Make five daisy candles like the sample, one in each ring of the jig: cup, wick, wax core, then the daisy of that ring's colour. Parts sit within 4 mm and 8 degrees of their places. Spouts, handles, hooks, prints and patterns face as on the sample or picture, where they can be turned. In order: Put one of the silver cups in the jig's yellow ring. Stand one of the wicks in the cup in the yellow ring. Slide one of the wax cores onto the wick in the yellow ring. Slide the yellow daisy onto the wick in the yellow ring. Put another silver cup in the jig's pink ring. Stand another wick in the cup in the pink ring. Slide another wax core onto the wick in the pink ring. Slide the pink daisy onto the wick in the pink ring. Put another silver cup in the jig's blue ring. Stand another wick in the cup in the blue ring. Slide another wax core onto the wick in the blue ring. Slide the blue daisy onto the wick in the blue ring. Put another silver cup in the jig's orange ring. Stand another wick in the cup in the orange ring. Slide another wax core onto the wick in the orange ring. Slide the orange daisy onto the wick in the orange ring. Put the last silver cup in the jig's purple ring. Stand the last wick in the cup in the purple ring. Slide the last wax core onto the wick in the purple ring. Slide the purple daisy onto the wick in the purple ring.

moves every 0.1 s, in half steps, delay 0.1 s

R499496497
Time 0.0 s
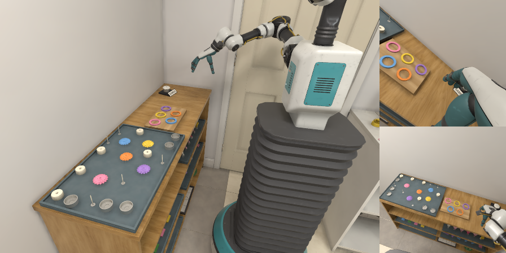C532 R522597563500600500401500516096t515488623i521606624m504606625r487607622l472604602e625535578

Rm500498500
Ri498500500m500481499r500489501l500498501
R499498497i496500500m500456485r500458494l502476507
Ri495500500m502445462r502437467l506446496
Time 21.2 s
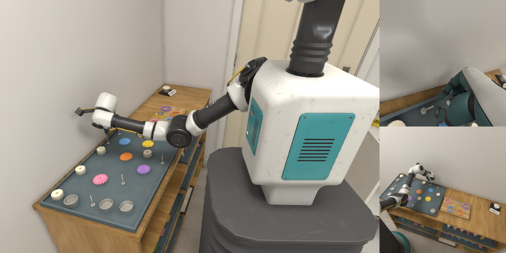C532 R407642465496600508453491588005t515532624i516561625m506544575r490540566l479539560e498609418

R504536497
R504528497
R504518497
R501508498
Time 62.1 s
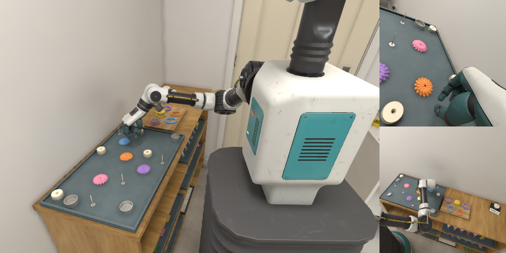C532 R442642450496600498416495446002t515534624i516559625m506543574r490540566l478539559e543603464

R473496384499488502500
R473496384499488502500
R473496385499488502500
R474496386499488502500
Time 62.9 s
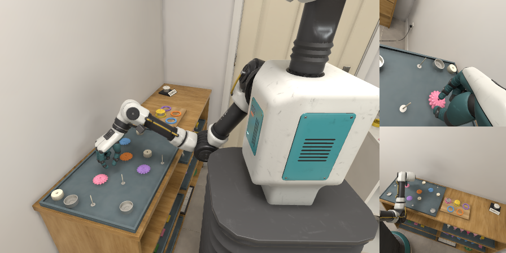C532 R432642406495600495426493433005t515532624i516561626m506544574r490540566l478539559e522626416

R475496389499488502500
R477496399499490502500
R483496422499492502500
R489496450
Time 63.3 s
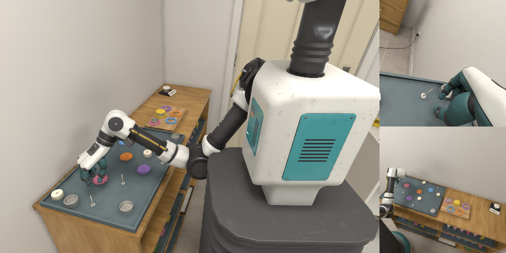C532 R426642381494600494433492426005t515532624i516561626m506544574r490540566l478539559e515624393

R496496476500498500500
hold
hold
hold
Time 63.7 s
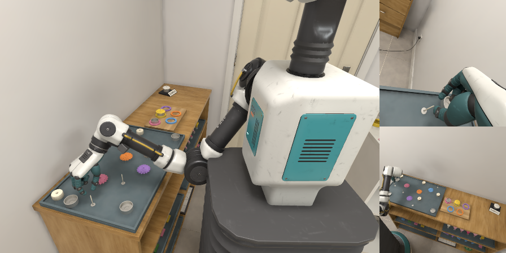C532 R425641375495600494435492424005t515532624i516561626m506544574r490540566l478539559e514623387

hold
hold
R501498498
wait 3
R503514499
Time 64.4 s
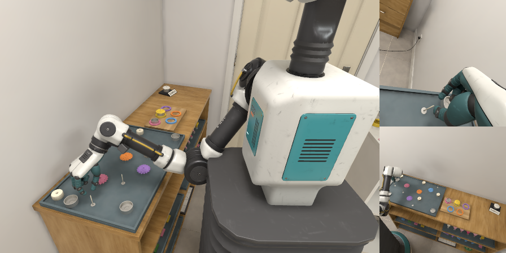C532 R425642375494600494435492424005t515532624i516561626m506544574r490540566l478539559e514623387

R503530499
R504538497
R501528498499500502500
R503518499
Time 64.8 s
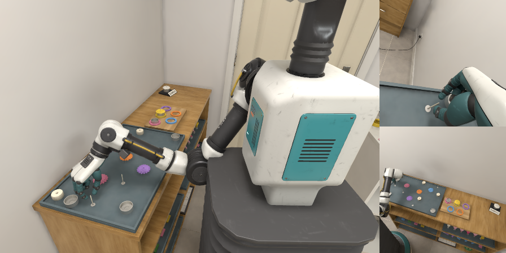C532 R425648375495600494435492424005t515532624i516561626m506544574r490540566l478539559e515624388

R503508499
hold
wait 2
Rt500506500i501494500
hold
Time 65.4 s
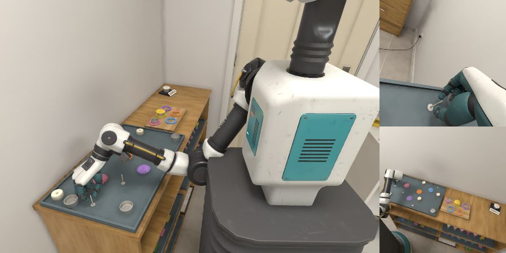C532 R425650375494600493435491424005t515532624i516561626m506544574r490540566l478539559e517624388

Rt500506500i501494500
Rt500505500i500494500
Rt500505500i500495500
Rt500502499
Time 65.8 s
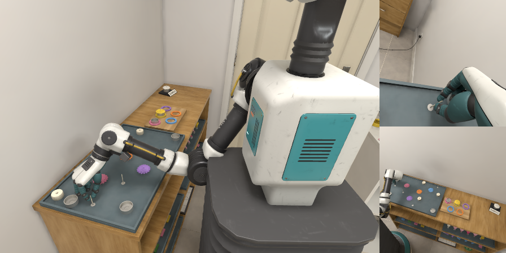C532 R425650375494600493435491425000t515538625i516555626m506543574r490540566l478539559e517624388

Rt500501499i500498499m500500499r500500499
R501498498l501500499
R501492498m500500498r500500498
R501480498
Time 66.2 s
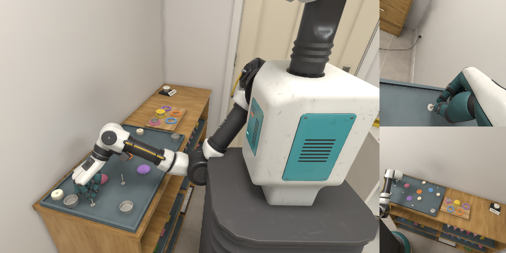C532 R425650375494600493435491425000t515537625i517551625m506544574r490540566l478539559e516624388

R503476499
hold
hold
hold
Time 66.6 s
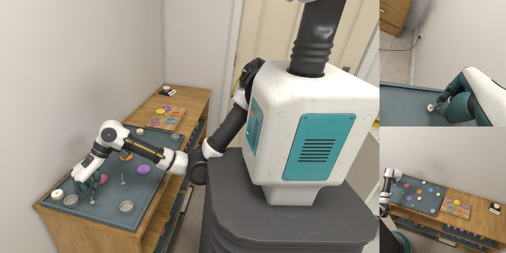C532 R425647375494600493435491425000t515537625i517551625m506543572r490540564l479539558e516624388

R503484508
R504470522500502500500
R505458552500506500500
R509456581500508500500
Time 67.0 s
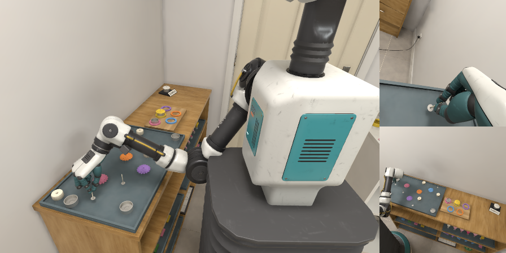C532 R425643378494600493434491425000t515537625i517551625m506543572r490540564l479539558e515624390

R511456602500510500500
R513462607500512500500
R516476611498512499500
R518488612500512500500
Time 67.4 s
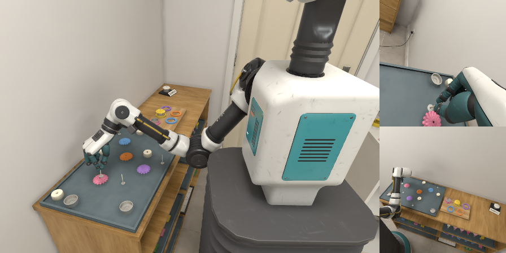C532 R427636399493600494429491430000t515537625i517551625m506543572r490540564l479539558e515624409

R519496613500512500500
R521498614500512500500
R521496614499512502500
R523496615499512502500
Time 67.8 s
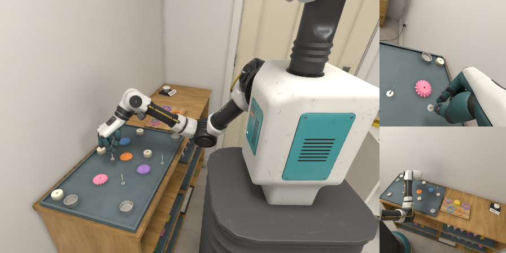C532 R430635422493600494423491436000t515537625i517551625m506543572r490540564l479539558e523620434

R525496611500512500500
R527496610500512500500
R529496611500514500500
R529498611500514500500
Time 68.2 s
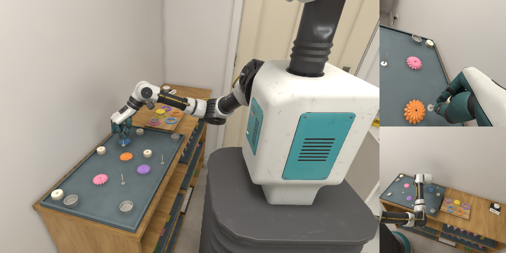C532 R435635446492600494418490443000t515537625i517551625m506543572r490540564l479539558e533608457

R532498610500512500500
R532496610500512500500
R534496611500512500500
R537496608500512500500
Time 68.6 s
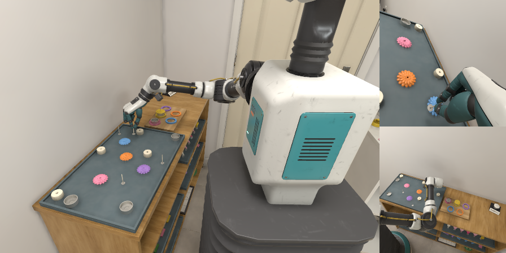C532 R440635469492599494413490451000t515537625i517551625m506543572r490540564l479539558e543591473

R538496607500512500500
R540498607500512500500
R540504607500512500500
R542508604500512500500
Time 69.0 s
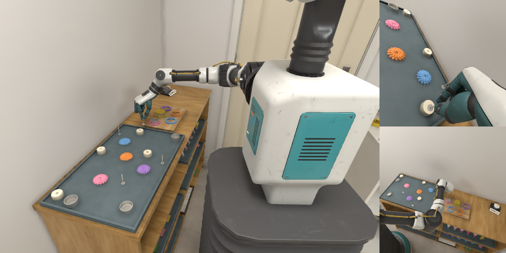C532 R448636491491599495410490459000t515537625i517551625m506543572r490540564l479539558e547575480

R543514598500512500500
R542520590500510500500
R531524563500508500500
R520520537
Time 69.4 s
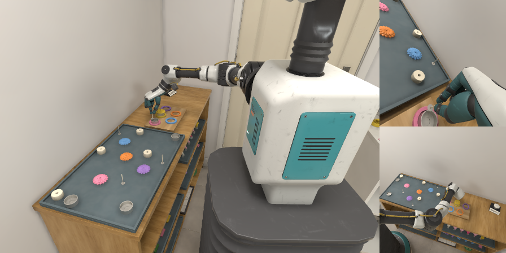C532 R455639512490599495407489466000t515537625i517551625m506543572r490540564l479539558e546574480

R510510512
hold
R502496496
hold
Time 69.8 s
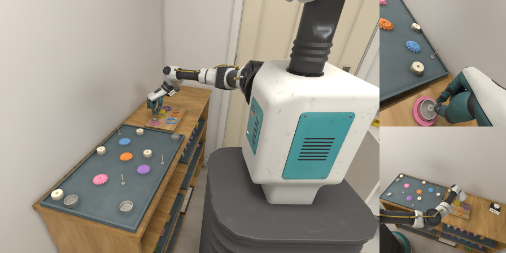C532 R457642515490599495406489467000t515537625i517551625m506543572r490540564l479539558e544578478

R502496496
R502500496
R502510496
R502516496
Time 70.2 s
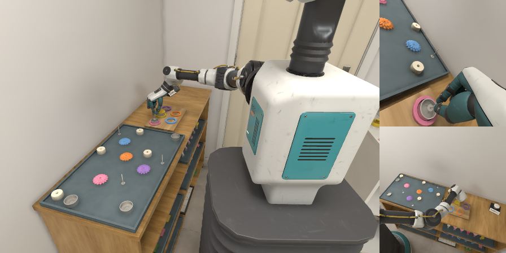C532 R457643515490599495406489467000t515537625i517551625m506543572r490540564l479539558e543578478

R502518496
R504512497
R503506495
Rt501502499i500501500
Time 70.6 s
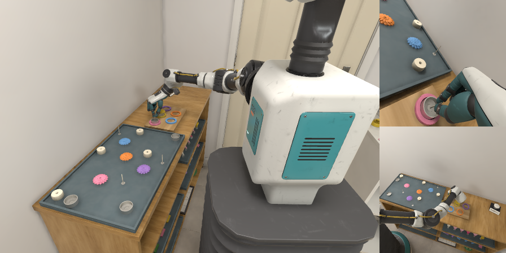C532 R457646515490599495406489467000t515537625i517551625m506543572r490540564l479539558e542581477

Rt500499500i500501500
R504496497t500498500i500502501
Rt500496500i499505501
Rt500492500i498516502
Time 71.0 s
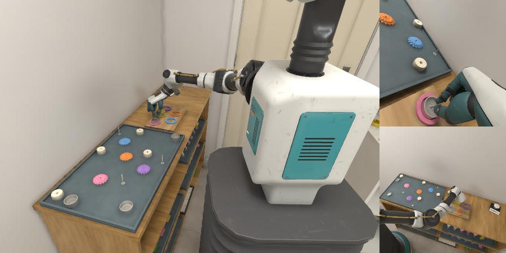C532 R457647515490599495406489467000t515534625i517550625m506543572r490540564l479539558e542582477

Ri498514500m500500501r500500501l500500501
R502496496t500499500i498510500
Rt500504500m500500502r500500501
Ri500499499r500500501
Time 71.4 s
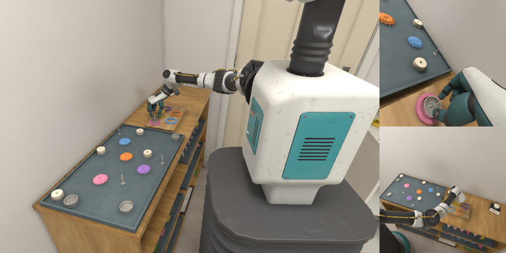C532 R457647515490599495406489467009t515529625i515562626m506544573r490540565l479539559e542582477

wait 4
Rt500500499
R503494495
hold
hold
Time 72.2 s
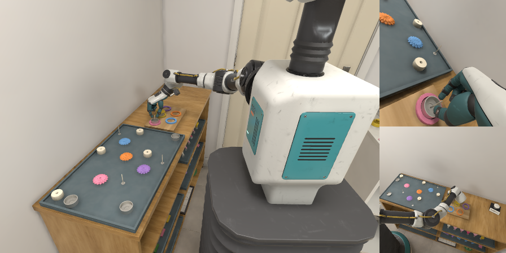C532 R457647515490599495406489467004t515533624i515561625m506544574r490540566l479539559e542582477

hold
R503478495
R502462492500498500500t500494500i499507500
R504452475501488498500t500485500i499515500
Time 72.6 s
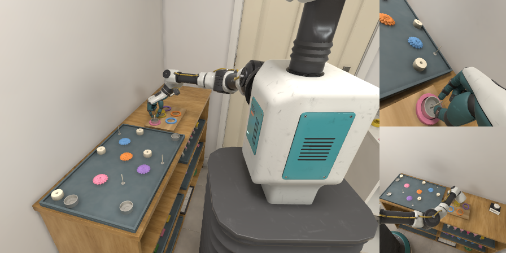C532 R457646515490599495406489467004t515533624i515561625m506544574r490540566l479539559e543581477

R502456452499476497500i500514500
R494474428498468495500i500509500
R481492414499470493500
R460506410497490492500
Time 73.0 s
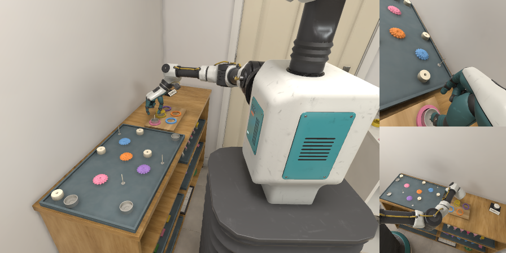C532 R457638507493600494412491454025t515519624i515575625m506544575r490540566l479539559e545575479

R445506423500514491500
R441506443499532493500
R447502462498536495500
R462500477499528497500
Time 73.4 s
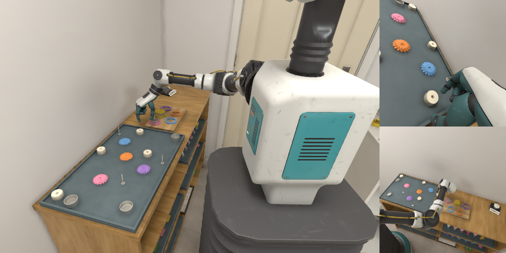C532 R449640493499600494411496455027t515518624i515576625m506544575r490540566l479539559e542585475

R476498486500518500500
R489498495
R497498496500504500500
R501496498
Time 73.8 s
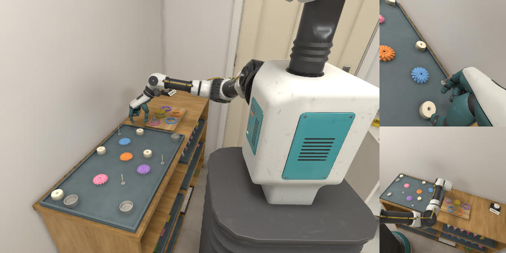C532 R441641489499600493404497471027t515518624i515576625m506544575r490540566l479539559e539590472

hold
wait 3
R503498499
hold
R503498499
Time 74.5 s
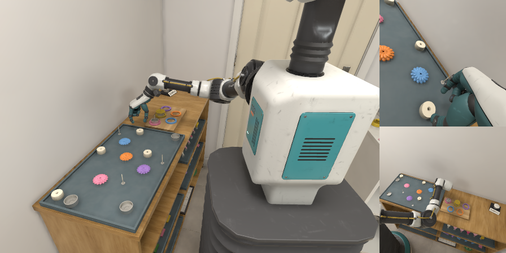C532 R441641489499600493404497472027t515518624i515576625m506544575r490540566l479539559e539590472

hold
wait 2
R502520496
R502544496
R502558496
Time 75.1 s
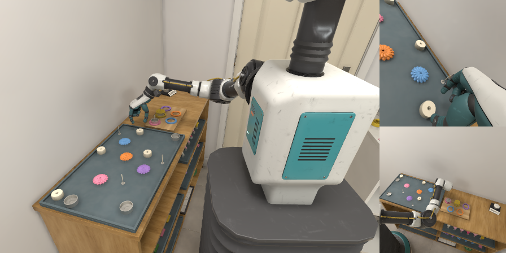C532 R441642489499600493404497472027t515518624i515576625m506544575r490540566l479539559e539591471

R501552498
R501538498
R501522498
hold
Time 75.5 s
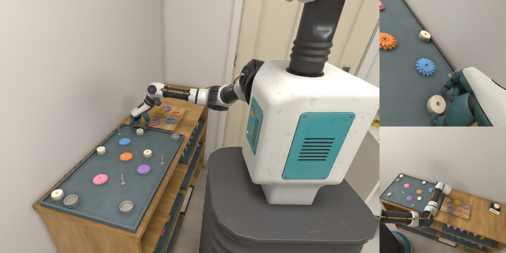C532 R441654489500600492404497472027t515518624i515576625m506544575r490540566l479539559e536597467

hold
hold
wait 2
Rt500505500i500495500
hold
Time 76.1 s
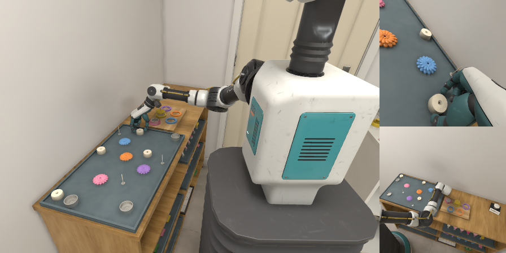C532 R441655489499600493404497472027t515518624i515576625m506544575r490540566l479539559e536598466

Rt500505500i500495500
Rt500504500i500495500
Rt501500500i500498500
Rt501504500i501494499m500500498r500500498l500500499
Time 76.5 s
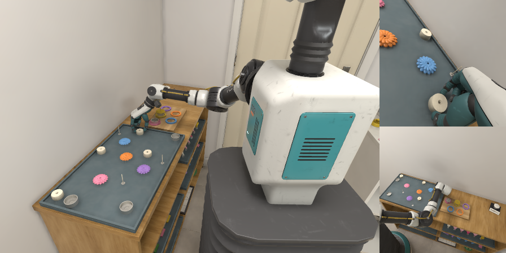C532 R441655489499600493404497472020t515522624i515571626m506543574r490540566l479539559e536598466

Rt501505499m500500497r500500497l500500497
Rt500507499i500494499m500500497
Ri500494499m500500497r500500497l501500497
Rm500500497r500500497l501501498
Rm500500497l500501498
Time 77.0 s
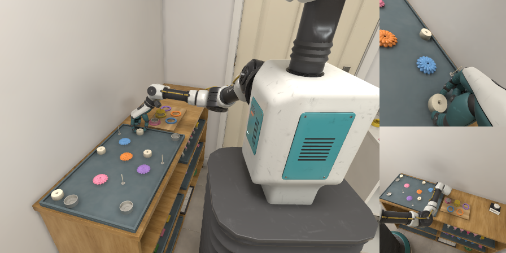C532 R441655489499600493404497472019t515522624i515570626m506544571r490540563l479539556e536598466

R502494496m500500497r500501498
R503482499
R506466505
R520450528
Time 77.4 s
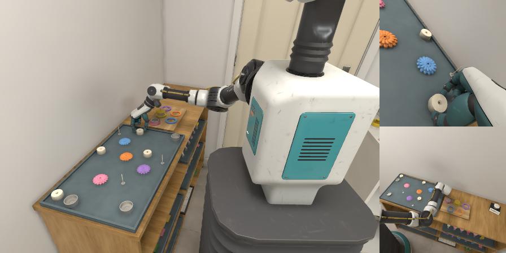C532 R441654489499600493404497472019t515522624i515570626m507544567r490541560l478540554e536598467

R533442550502500501500m500501499r499501499l500501499
R545440570
R551444577
R551454577
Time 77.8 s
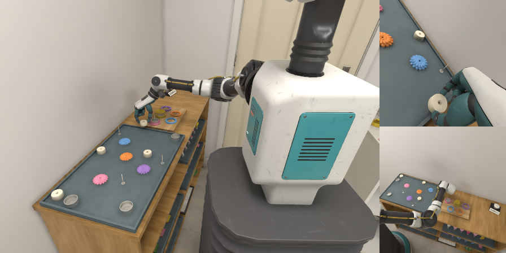C532 R445645496499600493404497472019t515522624i515570626m507544567r490541559l478541554e541587474

R549464572502500501500
R537484552
R524500532
R512506511
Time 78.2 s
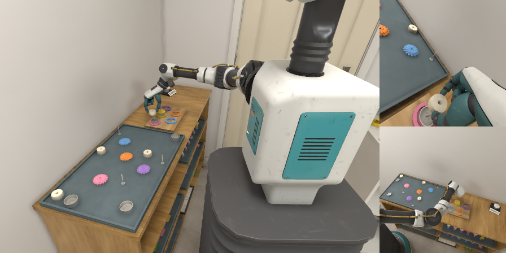C532 R455637513498600494404497472020t515522624i515570626m507545566r490542559l478541554e543577479

hold
hold
R502496496
hold
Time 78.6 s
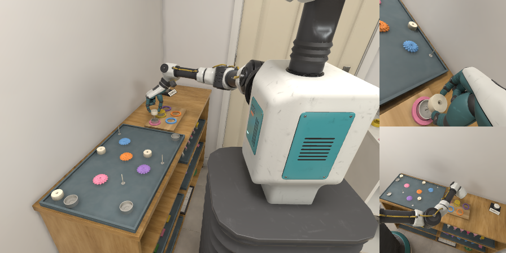C532 R457639515498600494404497472020t515522624i515570626m507545566r490542559l478541554e542578478

hold
R502498496
R502500496
R504506497
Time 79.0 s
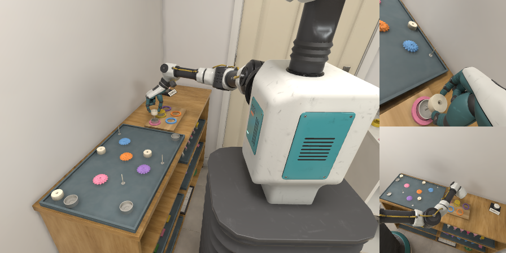C532 R456639515498600494404497472020t515522624i515570626m507545566r490542559l478541554e542578478

R504514496
R504524496
R503530495
R503532495
